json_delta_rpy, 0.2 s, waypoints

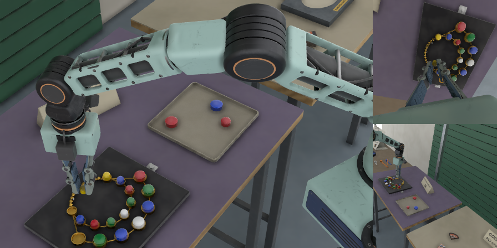R 381 508 80, 0 -1 -100, -63 -78 1, 14. Base. Camera -402 746 1041, 60 -38 -71, -53 -85 0

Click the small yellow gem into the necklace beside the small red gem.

{"arm": {"position": {"x": -6.6, "y": 35.8, "z": -11.4}, "rotation": {"roll": 0.5, "pitch": -0.1, "yaw": 3.6}, "grip": 0.00}, "base": {"forward": 0.0, "left": 0.6, "turn_left": 0.0}}
